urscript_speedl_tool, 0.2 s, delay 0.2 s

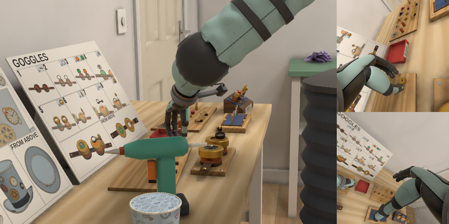R 128 -33 1239, 0 100 0, -81 0 58, 81, tips 13 -10 103, 18 89 104, 3 90 105. L 14 335 1199, 0 100 0, 52 1 -86, 23, tips 13 -21 104, 20 -57 105, 6 -57 105. Camera 374, -1 22 98, 100 3 0

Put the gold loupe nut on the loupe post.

speedl(in_tool([0.000, 0.000, 0.000, 0.00, 0.00, 0.00]), a=5) # right
rq_move(0) # right
set_thumb([0.000, 0.000, 0.000]) # right
set_index([0.000, 0.000, 0.000]) # right
set_middle([0.000, 0.000, 0.000]) # right
speedl(in_tool([0.000, -0.001, 0.025, 0.00, 0.00, 0.00]), a=5) # left
rq_move(182) # left
set_thumb([0.000, 0.000, 0.000]) # left
set_index([0.000, 0.000, 0.000]) # left
set_middle([0.000, 0.000, 0.000]) # left
